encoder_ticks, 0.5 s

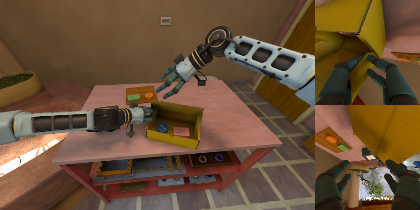R joints 109 22 -96 72 -44 63 45, 539 56 257, 1 69 -72, -100 1 0, 80, tips 18 -48 131, 19 48 131, -19 48 131, -19 -48 131. L joints 93 66 -108 127 -151 25 170, 527 109 111, 69 -56 -46, 46 83 -31, 0, tips 18 6 131, 19 -10 132, -19 -10 131, -19 5 130. Torso joints 622. Base. Head 10 41. Camera 136 15 510, 74 13 -66, 17 -99 0
3293,2293,952,2864,1549,2765,2564,80,18,-48,131,19,48,131,-19,48,131,-19,-48,131,3100,2802,820,3488,335,2336,3983,0,18,6,131,19,-10,132,-19,-10,131,-19,5,130,622,0,0,2048,2159,2514

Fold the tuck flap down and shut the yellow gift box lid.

3290,2301,905,2998,1492,2656,2652,81,18,-48,131,19,49,131,-19,49,131,-19,-48,131,3103,2800,814,3481,348,2326,3976,0,19,-3,128,19,7,123,-19,7,122,-19,0,129,622,0,0,2048,2159,2514
